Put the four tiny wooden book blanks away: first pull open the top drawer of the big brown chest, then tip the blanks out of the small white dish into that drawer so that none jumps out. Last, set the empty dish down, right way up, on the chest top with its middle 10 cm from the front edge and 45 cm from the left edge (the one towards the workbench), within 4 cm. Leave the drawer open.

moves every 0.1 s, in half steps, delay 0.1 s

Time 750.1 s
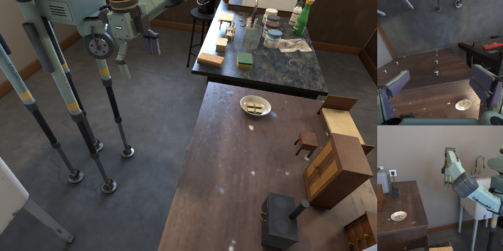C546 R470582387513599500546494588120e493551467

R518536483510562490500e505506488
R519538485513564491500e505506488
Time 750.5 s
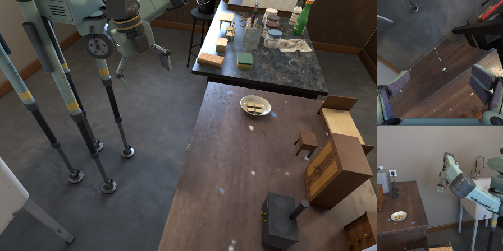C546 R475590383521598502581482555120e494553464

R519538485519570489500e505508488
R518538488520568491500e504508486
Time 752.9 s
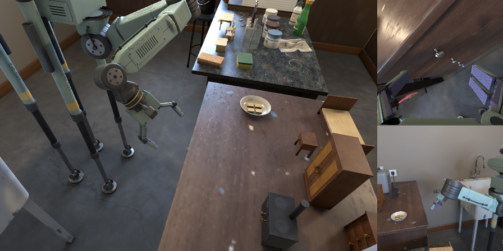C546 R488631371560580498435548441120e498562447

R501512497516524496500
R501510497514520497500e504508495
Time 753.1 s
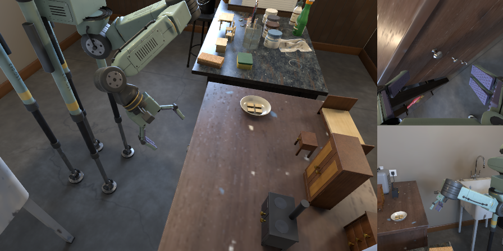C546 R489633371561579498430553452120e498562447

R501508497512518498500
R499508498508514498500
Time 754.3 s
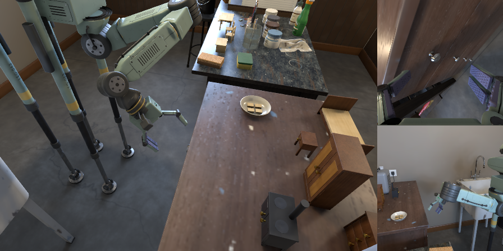C546 R490636371562578496425558467117e500565446

R519512497500500500460e506518503
R520512498500500500460e505512504
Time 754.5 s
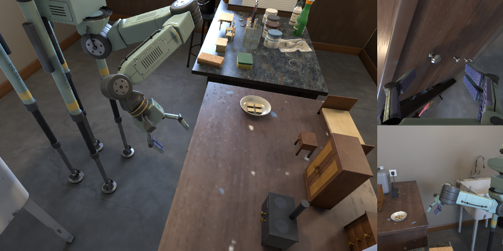C546 R493638370562578496425558467097e501569447

R520514498500500500460e505512504
R517514498500500500463e502506504
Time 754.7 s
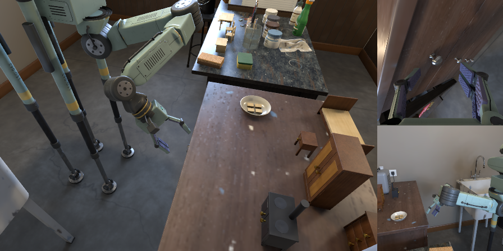C546 R495639370562578496425558467083e502570448

R517514498e502508504
R518514499
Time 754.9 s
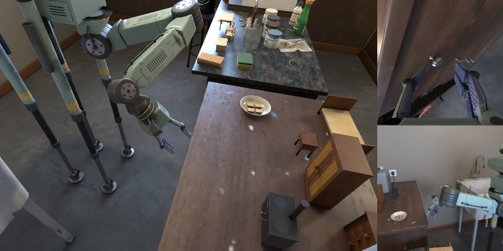C546 R497641370562578496425558467060e502571448

R515516499
R515516499
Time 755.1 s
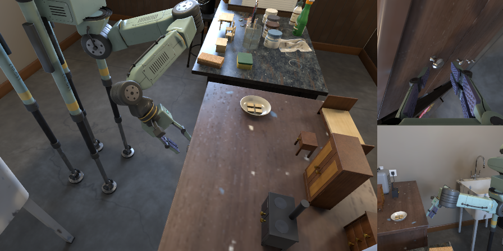C546 R499643370562578496425558467046e503572449

R515518499
R515518499
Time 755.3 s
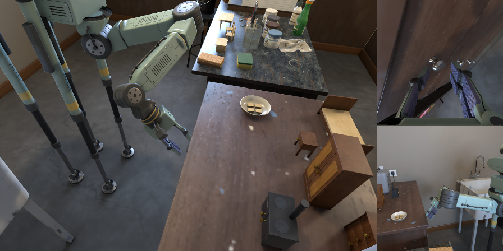C546 R501645369562578496425558467046e503573449

R513518500
R512516500
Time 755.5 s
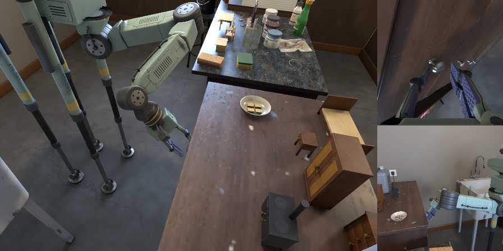C546 R502647369562578496425558467046e503574449

R508508498
hold
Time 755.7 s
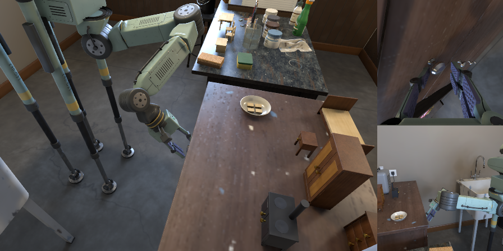C546 R503648369562578496425558467046e504576449

hold
R502502499500500500460
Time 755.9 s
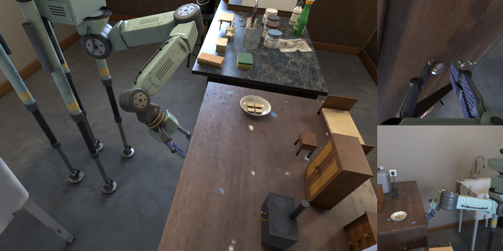C546 R503648369562578497426558467046e504576449

R502502499500500500460
R502502499500500500460
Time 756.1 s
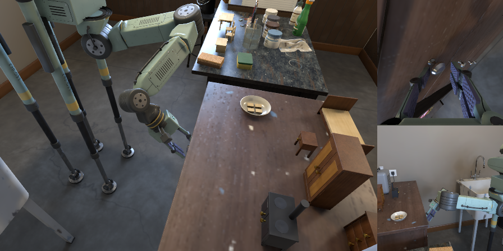C546 R504648369562578497426558467044e504576449

R500500500500502500460
R497502499
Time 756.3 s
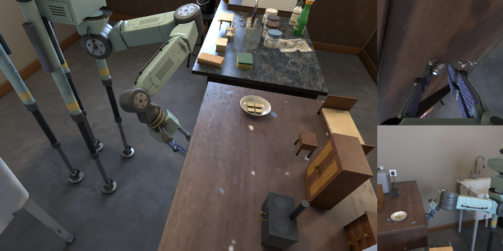C546 R504648369563578497426558466034e504576449

hold
hold
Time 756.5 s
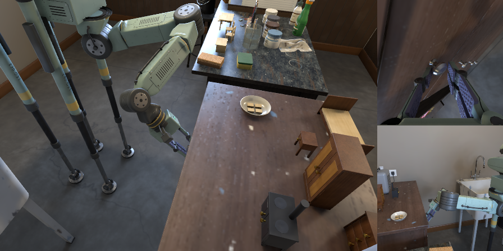C546 R504648369563578496426558467034e504576450

hold
R491502500
R485502501
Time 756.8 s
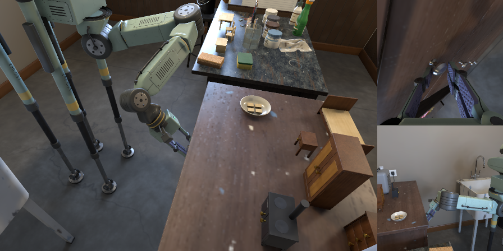C546 R504648369563578496426558467034e504576450

R469502506
R447502511
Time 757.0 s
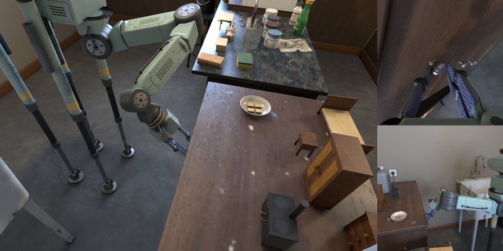C546 R504648369563578496426558467034e504576450

R422502515
R408502519501500502500e493496463
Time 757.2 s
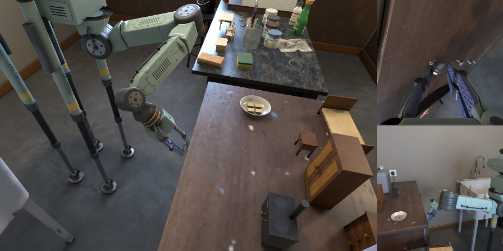C546 R499648371563577496426558466034e504576449

R400502521e491496455
R398502522e488498449
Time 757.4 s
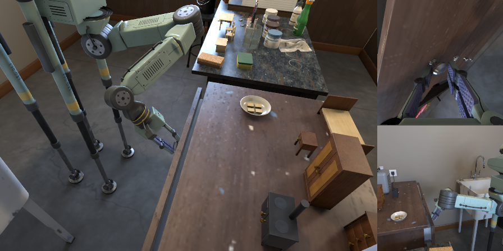C546 R490648373563577496426559466034e503575446

R396502523
R398502522e476486436
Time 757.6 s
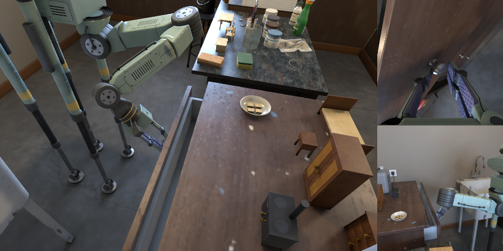C546 R480648375563577496427559466034e502575441

R398502522e465468428
R398502522e462482423
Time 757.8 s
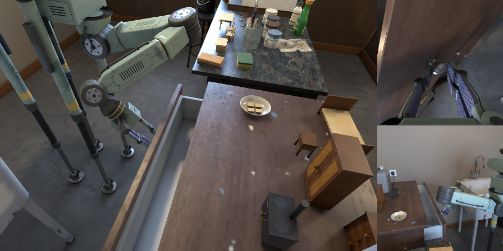C546 R473648377563577496427559466034e500574435

R398502522
R400502521e460506419
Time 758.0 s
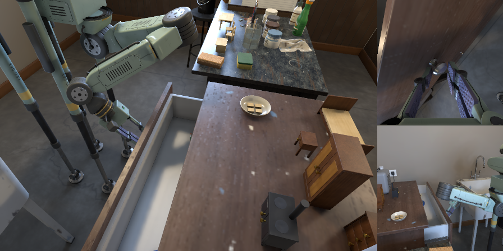C546 R463648379563577497427559466034e496571427

R400504521e443478417
R403504519e438476420
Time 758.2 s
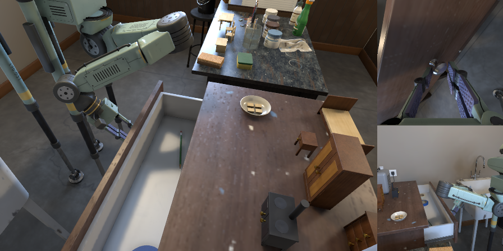C546 R454648382563577497427559466034e492571419

R414504517e446494429
R425504513
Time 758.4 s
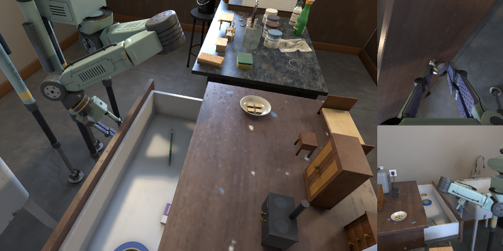C546 R444648384564577497427559466034e486568411

R441504509
R452504508
